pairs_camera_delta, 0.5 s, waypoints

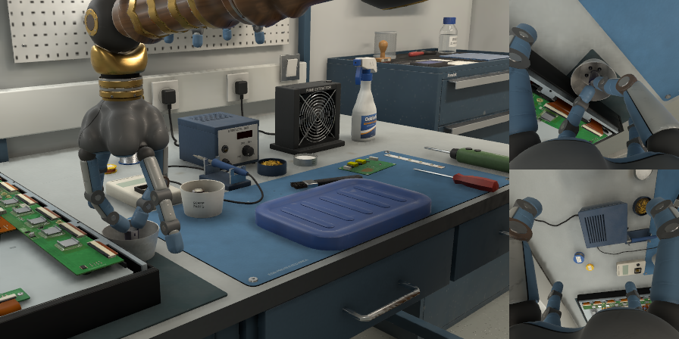R -95 -307 1363, 1 96 28, -24 27 -93, 195, tips 0 -110 179, 109 0 179, 0 109 179, -109 0 179. L -183 73 867, 0 96 27, 76 -18 62, 3, tips 0 12 178, 116 0 177, 1 -11 178, -121 0 175. Camera 1168, -1 -96 -27

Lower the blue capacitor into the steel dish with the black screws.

R: position x=+0 y=+0 z=+0 | L: position x=+0 y=+4 z=+2 grip=-3 thumb thumb_x=+0 thumb_y=-9 thumb_z=-5 index index_x=+0 index_y=+0 index_z=+0 middle middle_x=-1 middle_y=+12 middle_z=-7 ring ring_x=+0 ring_y=+0 ring_z=+0
